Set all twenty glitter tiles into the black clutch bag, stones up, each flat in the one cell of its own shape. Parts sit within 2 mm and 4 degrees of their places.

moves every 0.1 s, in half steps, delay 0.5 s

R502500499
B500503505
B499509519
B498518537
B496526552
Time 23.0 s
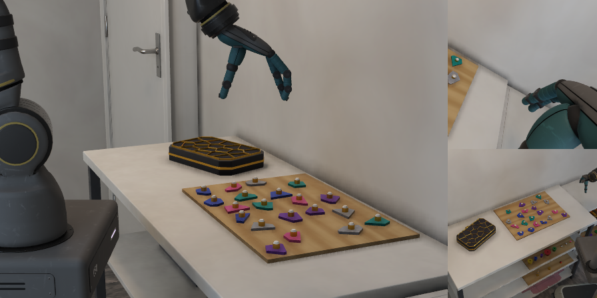C514 R513550545500600500600500497081t513490603i518589604m503590605e412496518

B495531562
B495532566
B495531564
B496526555
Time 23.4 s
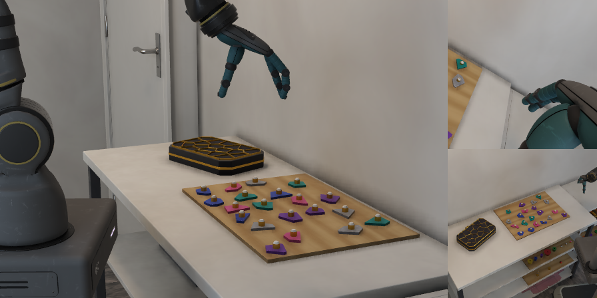C514 R511550554500600500600500502081t513490603i518589604m503590605e412496522

B497520541
B499511523
B501508511
B506517511
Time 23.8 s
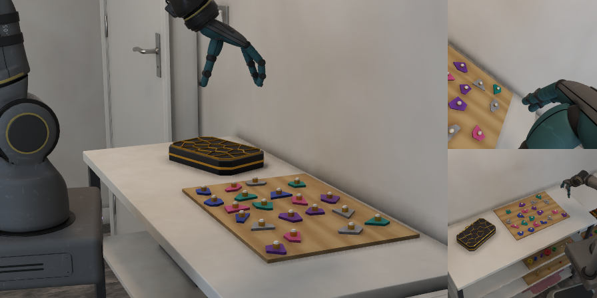C514 R501550586500600500598500520081t513490603i518589604m503590605e410496536

B510532520
B513543528
B514545530
B512539525
